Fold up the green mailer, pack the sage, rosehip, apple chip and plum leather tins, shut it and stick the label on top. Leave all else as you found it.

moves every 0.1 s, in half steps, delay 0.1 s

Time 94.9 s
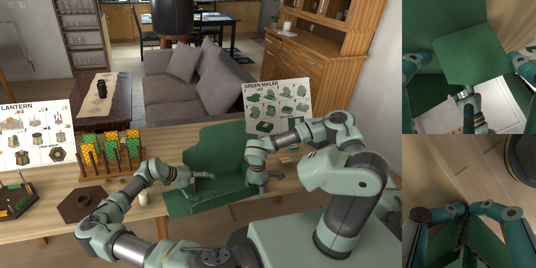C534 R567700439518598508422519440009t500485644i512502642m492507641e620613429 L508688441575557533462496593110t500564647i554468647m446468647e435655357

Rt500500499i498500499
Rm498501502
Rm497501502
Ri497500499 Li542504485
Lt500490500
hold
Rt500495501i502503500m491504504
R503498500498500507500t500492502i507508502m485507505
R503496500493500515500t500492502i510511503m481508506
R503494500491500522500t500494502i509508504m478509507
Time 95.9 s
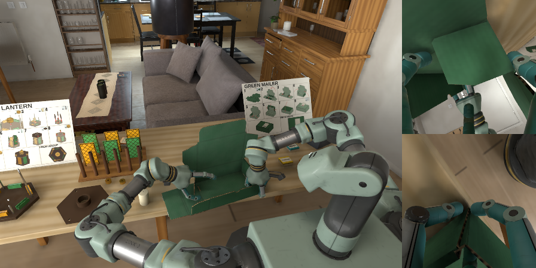C534 R567700439517598507422518440015t500480644i514506642m490508642e621614429 L508688441575557533462496593110t500564647i555468646m446468647e435655357

R501494502491500524500m479508506
R501496502493500518500t500498501m481508505 Li543504485
Ri501500501m485506504
hold
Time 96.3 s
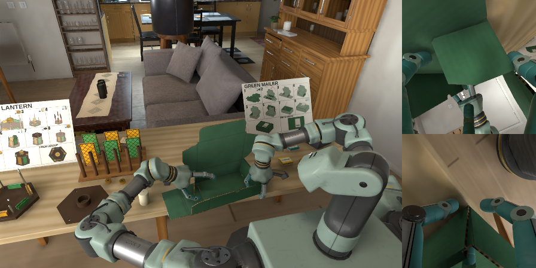C534 R567699439505600503421505439039t500475646i522513646m473515647e630616429 L508688441575557533462496593111t500564646i555468646m446468647e435655357

Rt500499500m493503502
Rm495502502
Rm496501502
Rm498501502 Lt500489501
R500500500498500501500i499499499m500500499
R500490507494494512500t500504499i494496498m508496497
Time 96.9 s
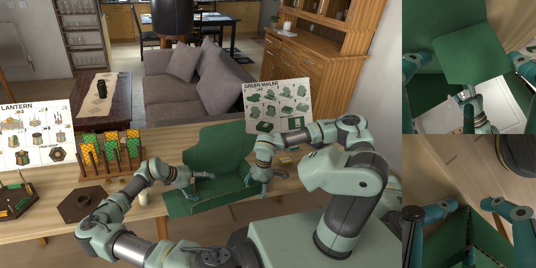C534 R567698439503600502421504439041t500473646i523513647m471516648e631616429 L508688441575557533462496593111t500564647i555468646m446468647e435655357

R502478513491488522500t500508498i490494496m513493495
R502474513491488522500t500510496i487492494m517491493 Li543505485
Rt500508497i489494495m513492494
Rt500507498i488493495m511493496
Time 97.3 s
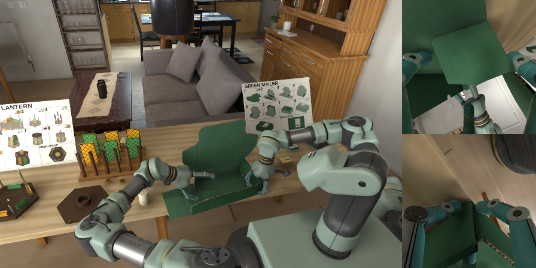C534 R567696440494600498424494435025t500481644i517510645m481512644e637618429 L508688441575557533462496593111t500564647i555468646m446468647e435655357

Ri489493495
Rt500504499i489493495m507496498
R502498503501500502500t500505499i489493495m506496498
R504504502502496506500e509502498
